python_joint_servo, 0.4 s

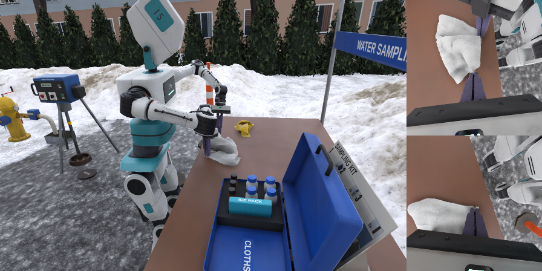R joints 76 6 -100 105 -107 83 46, 308 42 14, 0 0 -100, -83 56 0, 2. L joints 103 65 -122 120 101 -56 -43, 362 206 71, -4 -34 -94, -100 2 4, 2. Torso joints 391. Base. Camera 479 -1127 667, -15 90 -42, 99 14 -5
right.servo_j([1.318, 0.100, -1.745, 1.836, -1.869, 1.449, 0.800])
right.gripper.move(0.002)
left.servo_j([1.797, 1.129, -2.124, 2.100, 1.761, -0.976, -0.756])
left.gripper.move(0.002)
torso.move(0.391)
base.move(0.000, 0.000, 0.000)

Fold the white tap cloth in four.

right.servo_j([1.369, 0.160, -1.710, 1.906, -1.819, 1.477, 0.737])
right.gripper.move(0.003)
left.servo_j([1.855, 1.086, -2.094, 2.135, 1.752, -1.051, -0.671])
left.gripper.move(0.003)
